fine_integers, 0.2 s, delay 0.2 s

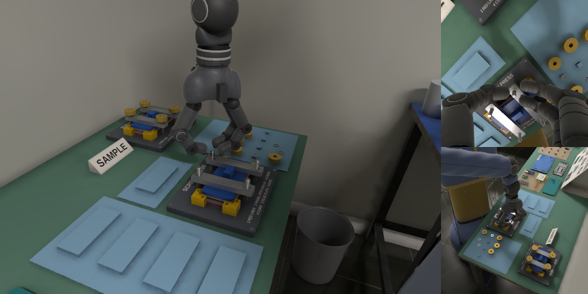R 559 101 858, 0 0 -100, -9 -100 0, 17, tips 0 -20 159, 15 19 160, -15 19 160. Camera 114 341 1157, 75 -44 -50, -49 -87 4
55905,10141,85809,-31347,1458,49,1675,0,-2016,15876,1517,1887,15986,-1517,1932,16039

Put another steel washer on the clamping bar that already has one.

55893,10198,86021,-31348,1460,50,1719,0,-2040,15884,1517,1839,15956,-1517,1950,16032
